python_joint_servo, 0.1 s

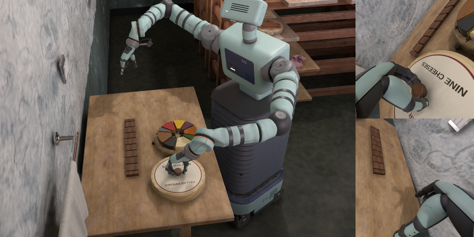R joints 76 104 -57 113 108 -64 43, 517 -370 196, 0 0 -100, 98 17 0, 53, tips 12 -6 104, 13 84 105, 5 36 62. L joints 80 58 -61 69 109 -63 3, 677 234 81, 0 0 -100, -78 63 0, 29, tips 13 -17 105, 20 -59 106, 5 -59 105. Torso joints 174. Base. Camera 1239 998 1098, -47 -63 -62, -79 61 -2
right.servo_j([1.328, 1.808, -0.996, 1.973, 1.885, -1.114, 0.749])
right.gripper.move(0.053)
right.move_thumb(0.012, -0.006, 0.104)
right.move_index(0.013, 0.084, 0.105)
right.move_middle(0.005, 0.036, 0.062)
left.servo_j([1.395, 1.006, -1.056, 1.207, 1.911, -1.093, 0.050])
left.gripper.move(0.029)
left.move_thumb(0.013, -0.017, 0.105)
left.move_index(0.020, -0.059, 0.106)
left.move_middle(0.005, -0.059, 0.105)
torso.move(0.174)
base.move(0.000, 0.000, 0.000)

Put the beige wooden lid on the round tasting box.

right.gripper.move(0.054)
right.move_index(0.013, 0.086, 0.105)
right.move_middle(0.005, 0.037, 0.061)
left.gripper.move(0.010)
left.move_thumb(0.013, -0.023, 0.105)
left.move_index(0.020, -0.057, 0.106)
left.move_middle(0.005, -0.053, 0.105)
